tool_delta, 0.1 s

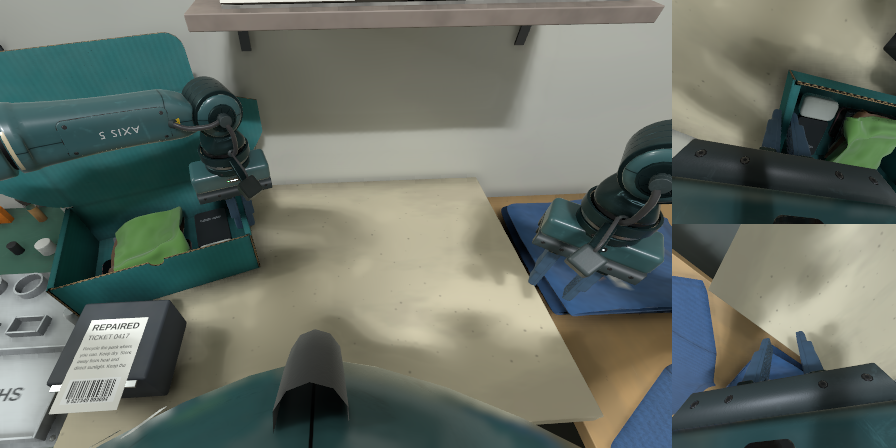R 304 393 244, 0 100 0, -84 0 55, 34. L -161 419 390, -1 100 0, -93 -1 -36, 9. Base. Head -3 48. Camera 497, 0 74 67, 100 0 0

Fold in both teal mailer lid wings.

R500500500 L510483499500500505491 B500500500
